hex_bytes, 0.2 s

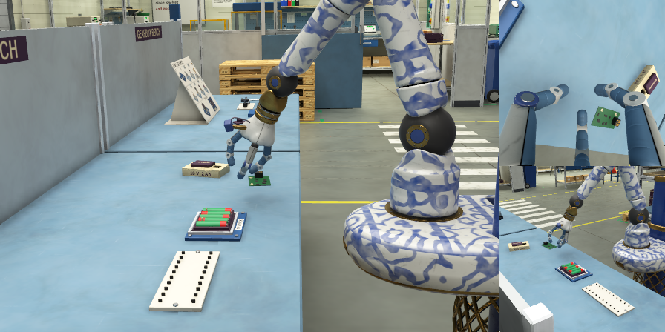R -26 371 1452, -39 89 24, 6 -23 97, 46, tips 0 -31 147, 27 15 147, -27 16 147. Base. Camera 1311, -1 24 97, 100 2 0

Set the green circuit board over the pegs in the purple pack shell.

741A9088E7E37617B0ABC800800800800800800800800800800800800
